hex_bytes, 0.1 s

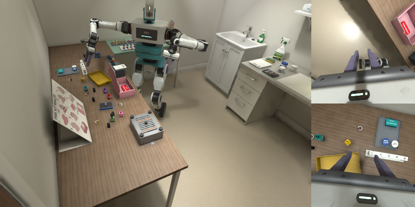R -600 822 1543, -35 92 -18, -45 0 89, 88. L 133 762 1355, -17 98 -10, -98 -16 11, 36. Base. Camera 953, 3 64 77, 100 -5 0

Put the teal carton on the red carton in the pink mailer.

8F48858708008008004FD800800800800800800B8F800800800
